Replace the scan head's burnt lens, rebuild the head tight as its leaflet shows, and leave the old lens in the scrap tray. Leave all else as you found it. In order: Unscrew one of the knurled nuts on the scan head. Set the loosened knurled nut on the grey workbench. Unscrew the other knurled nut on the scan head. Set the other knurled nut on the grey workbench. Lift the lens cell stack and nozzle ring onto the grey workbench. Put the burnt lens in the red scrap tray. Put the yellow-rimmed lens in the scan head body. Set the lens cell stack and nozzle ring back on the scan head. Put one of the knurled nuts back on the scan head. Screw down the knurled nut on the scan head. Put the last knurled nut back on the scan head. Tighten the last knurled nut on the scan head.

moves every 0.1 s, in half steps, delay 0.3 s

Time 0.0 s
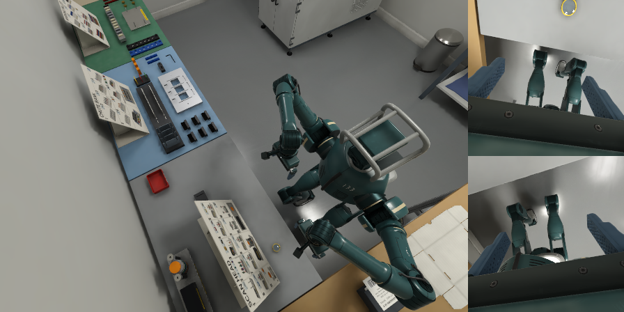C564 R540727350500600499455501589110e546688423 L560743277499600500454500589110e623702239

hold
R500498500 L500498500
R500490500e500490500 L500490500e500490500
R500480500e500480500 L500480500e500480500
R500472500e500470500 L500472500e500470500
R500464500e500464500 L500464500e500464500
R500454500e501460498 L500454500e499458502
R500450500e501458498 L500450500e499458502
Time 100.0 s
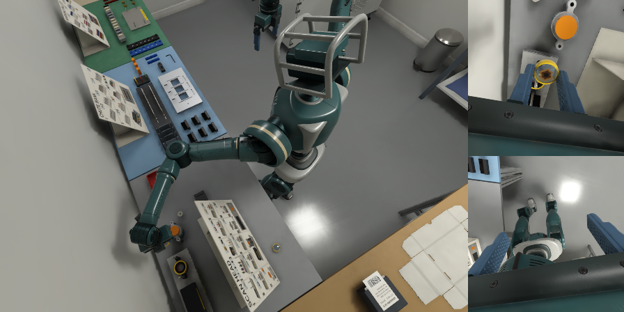C564 R526666466500600500566501576110e596627488 L421740278500600499589500546033e442693351

L460528594
L461528592
L461528592
L460528594
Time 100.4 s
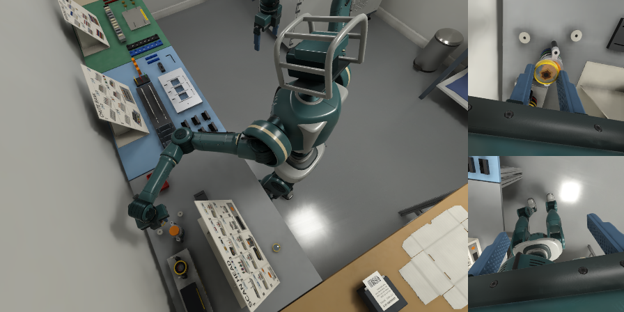C564 R526666466500600500566501576110e596627488 L413747299500600499589500546033e444696367

L460526594
L460526594502500501500
L460528594
L460528594
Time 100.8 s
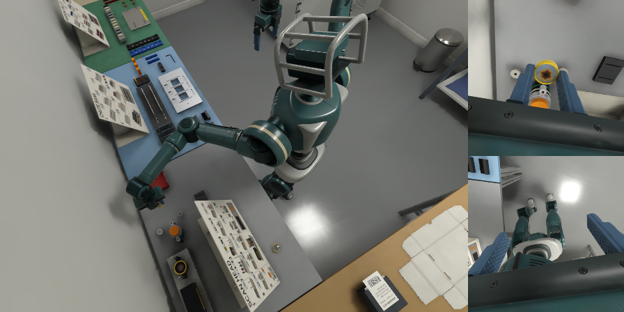C564 R526666465500600500566501576110e596627488 L404753319500600499589500546033e448698380

L461530592
L464540583
L472550568
L482552542
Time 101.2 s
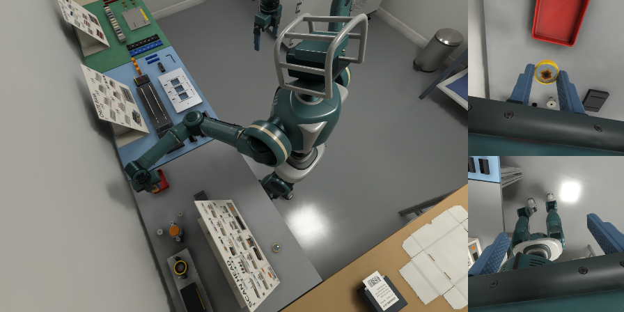C564 R526666465500600500566501576110e596627488 L395759340500600500589500546033e453699388

L491544518
L499526504
hold
hold
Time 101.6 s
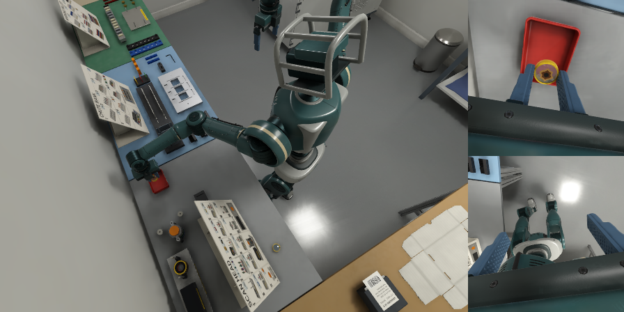C564 R526666466500600500566501576110e596627488 L389769355500600500589500546033e454703390

hold
L500518500
L501538498
L501544498
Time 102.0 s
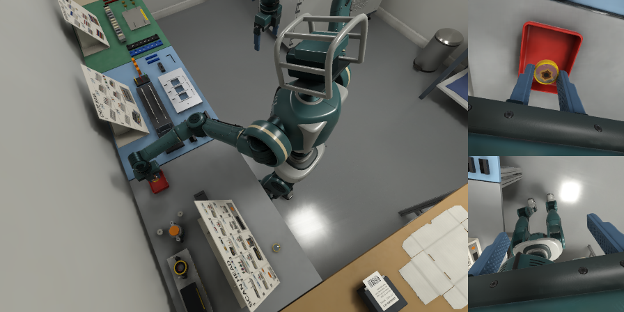C564 R526666466499600500566501576110e596627488 L389772355500600500589500546033e455705389

L500540500
L500532500
L500524500
hold
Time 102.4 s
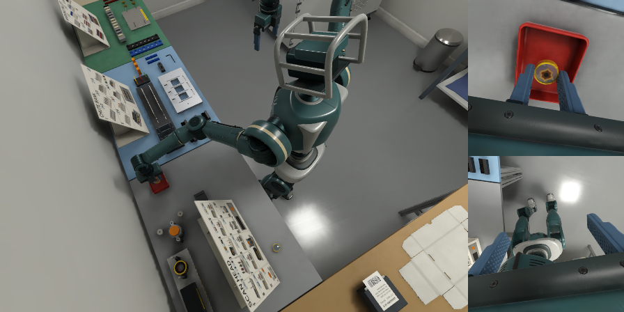C564 R526666465500600500566501576110e596627488 L389780355500600500589500546033e455708388

L500506500
hold
hold
L500502500
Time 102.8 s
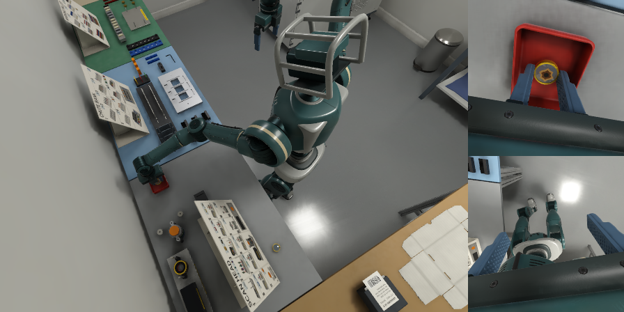C564 R526666466499600500566501576110e596627488 L389783355500600500589500546033e455710386

hold
hold
hold
L500500500
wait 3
L500500500500500500511
L500502500
L500504500498500499500
hold
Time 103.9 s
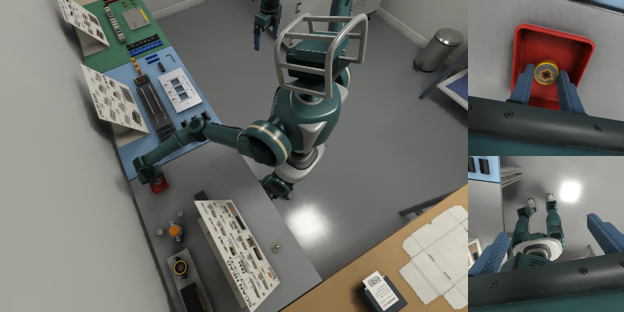C564 R526666466500600500566501576110e596627488 L389783355500600500589500546033e455710386

hold
hold
L500478500
L503452499
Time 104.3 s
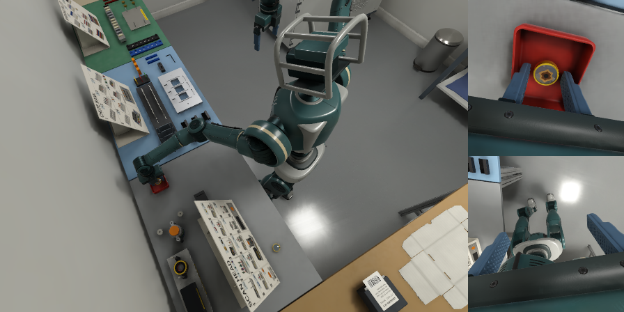C564 R526666466500600500566501576110e596627488 L389784355500600500589500546044e455710386

L509432499
L522424493
L550432487
L576446480501500498504
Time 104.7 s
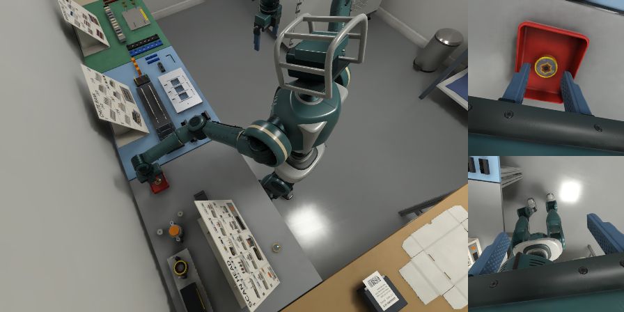C564 R526666465500600500566501576110e596627488 L389777355500600500589500546044e455708388

L593456476
L598460473
L599464471
L596464473
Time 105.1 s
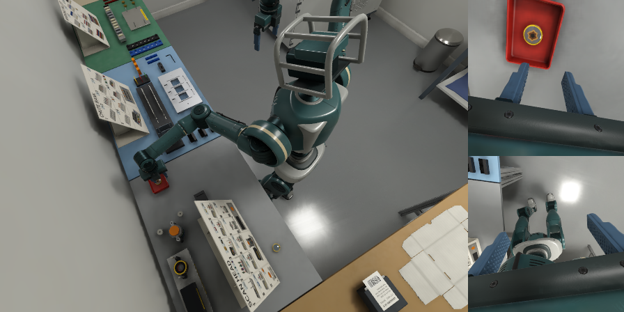C564 R526666466500600500566501576110e596627488 L401763352500600500589500546048e459701397

L596464473
L598464473
L596464473
L589466474
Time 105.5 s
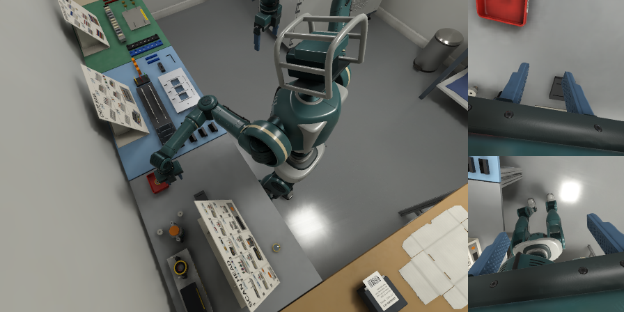C564 R526666465500600500566501576110e596627488 L423755346500600500589500546048e466697406

L570474480
L551482485
L526492493
L508498497500500500500
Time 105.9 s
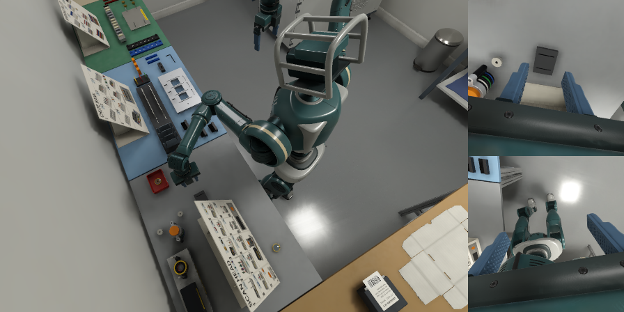C564 R526666465500600500566501576110e596627488 L442747340500600500589500546048e470694410

hold
hold
hold
B495496500
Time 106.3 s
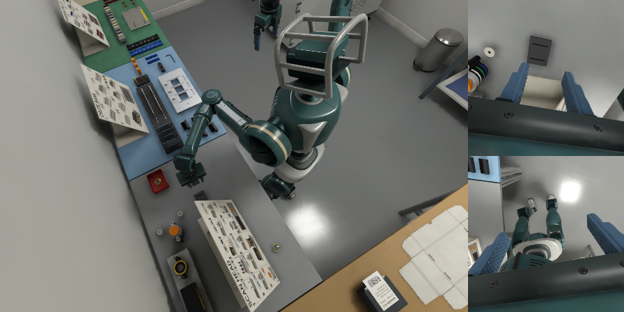C564 R526666466500600500566501576110e596627488 L447745339500600500589500546048e470693410

B488490500
B479483499
B471476499
B465471499
L502498501 B461468499
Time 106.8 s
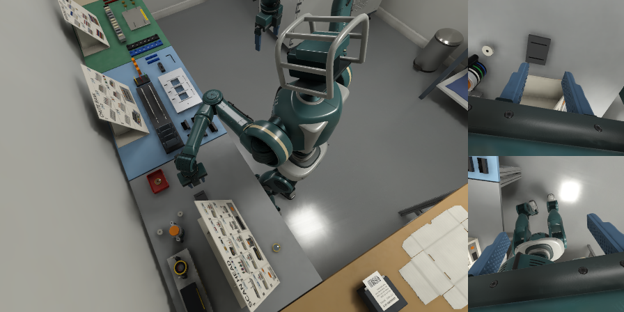C564 R528666465500600500566500576110e599627488 L450746339500600500589500546048e473693410

B459467499
B460467499
B463470499
B467473499
